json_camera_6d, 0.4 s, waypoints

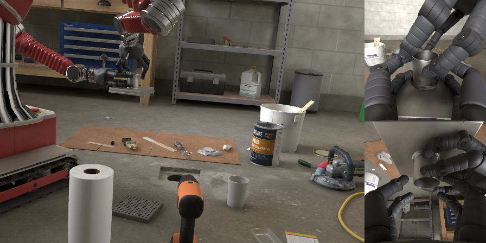R -191 -197 1555, 3 65 76, -98 -12 14, 61, tips 19 -37 147, 18 40 147, -18 31 146, -18 -31 146. L -202 -166 1554, 98 14 -17, -19 20 -96, 41, tips 18 28 146, 18 -29 146, -18 -29 146, -18 29 146. Camera 549, 9 -97 -22
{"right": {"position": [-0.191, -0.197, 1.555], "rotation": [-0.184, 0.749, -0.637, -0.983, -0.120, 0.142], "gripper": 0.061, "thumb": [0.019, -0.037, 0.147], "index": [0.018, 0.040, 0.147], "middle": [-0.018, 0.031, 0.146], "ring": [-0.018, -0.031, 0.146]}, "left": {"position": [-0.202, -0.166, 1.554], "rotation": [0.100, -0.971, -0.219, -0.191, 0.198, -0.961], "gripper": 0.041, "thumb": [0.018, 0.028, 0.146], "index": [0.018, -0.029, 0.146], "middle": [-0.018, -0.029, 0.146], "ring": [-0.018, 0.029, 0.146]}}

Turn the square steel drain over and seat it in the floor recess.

{"right": {"position": [-0.184, -0.216, 1.551], "rotation": [-0.183, 0.749, -0.637, -0.983, -0.120, 0.141], "gripper": 0.057, "thumb": [0.019, -0.037, 0.147], "index": [0.018, 0.036, 0.147], "middle": [-0.018, 0.035, 0.146], "ring": [-0.018, -0.035, 0.146]}, "left": {"position": [-0.203, -0.168, 1.554], "rotation": [0.098, -0.971, -0.219, -0.191, 0.198, -0.961], "gripper": 0.026, "thumb": [0.018, 0.001, 0.136], "index": [0.018, 0.010, 0.129], "middle": [-0.018, 0.010, 0.130], "ring": [-0.018, -0.010, 0.129]}}
